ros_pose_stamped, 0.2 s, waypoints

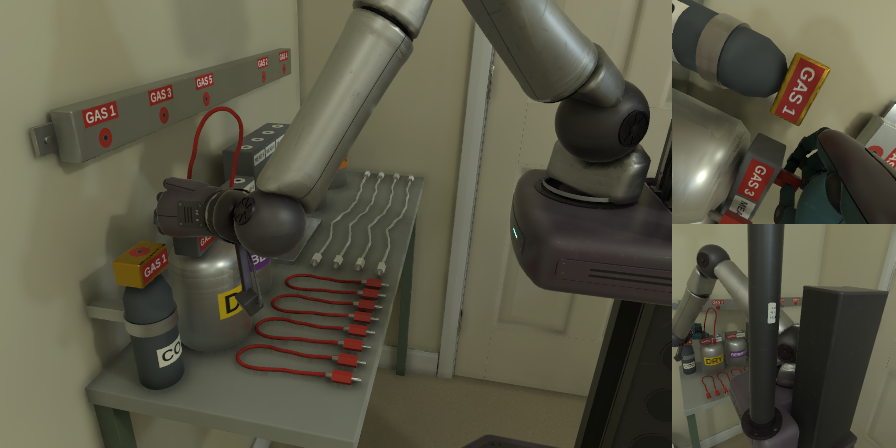R 609 161 220, 34 -90 -26, 94 35 2, 0, tips 14 38 104, 18 62 108, 6 46 62, -10 43 56, -22 42 51. Base. Camera 239 761 508, 23 -88 -41, -97 -26 0
pose: {position: {x: 0.6089, y: 0.1609, z: 0.2197}, orientation: {x: 0.458, y: 0.649, z: -0.340, w: 0.504}}
gripper: {position: 0.0005}
thumb: {thumb_x: 0.0144, thumb_y: 0.0383, thumb_z: 0.1037}
index: {index_x: 0.0178, index_y: 0.0617, index_z: 0.1084}
middle: {middle_x: 0.0062, middle_y: 0.0457, middle_z: 0.0625}
ring: {ring_x: -0.0104, ring_y: 0.0428, ring_z: 0.0559}
little: {little_x: -0.0224, little_y: 0.0418, little_z: 0.0508}
base: {forward: 0.0000, left: 0.0000, turn_left: 0.000}

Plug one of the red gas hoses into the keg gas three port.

pose: {position: {x: 0.6055, y: 0.1611, z: 0.2103}, orientation: {x: 0.449, y: 0.653, z: -0.345, w: 0.502}}
gripper: {position: 0.0000}
thumb: {thumb_x: 0.0218, thumb_y: 0.0614, thumb_z: 0.0872}
index: {index_x: 0.0248, index_y: 0.0325, index_z: 0.0864}
middle: {middle_x: 0.0062, middle_y: 0.0447, middle_z: 0.0624}
ring: {ring_x: -0.0099, ring_y: 0.0432, ring_z: 0.0555}
little: {little_x: -0.0220, little_y: 0.0418, little_z: 0.0509}
base: {forward: -0.0004, left: 0.0004, turn_left: 0.000}
